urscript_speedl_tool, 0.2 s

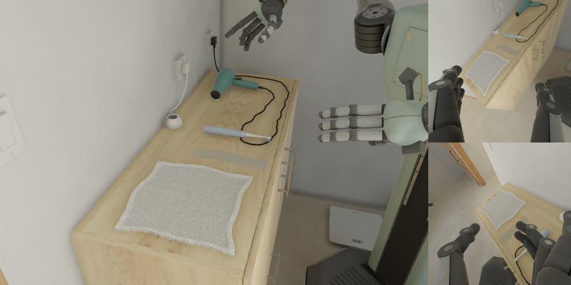R 111 293 1043, -51 55 -66, -60 32 74, 66, tips 0 -46 147, 23 103 128, 0 37 147, -23 35 148. L 271 349 586, -53 56 63, 84 43 32, 126, tips 0 76 145, 23 -74 147, 0 -74 147, -23 -74 147. Camera 655, 0 53 85, 100 0 0

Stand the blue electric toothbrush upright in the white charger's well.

speedl(in_tool([-0.005, -0.005, -0.005, 0.00, 0.00, 0.00]), a=5) # right
rq_move(138) # right
set_thumb([0.000, 0.018, -0.008]) # right
set_index([0.000, 0.000, 0.000]) # right
set_middle([0.000, -0.006, -0.003]) # right
set_ring([0.000, 0.000, 0.000]) # right
speedl(in_tool([0.000, 0.000, 0.000, 0.00, 0.00, 0.00]), a=5) # left
rq_move(0) # left
set_thumb([0.000, 0.000, 0.000]) # left
set_index([0.000, 0.000, 0.000]) # left
set_middle([0.000, 0.000, 0.000]) # left
set_ring([0.000, 0.000, 0.000]) # left
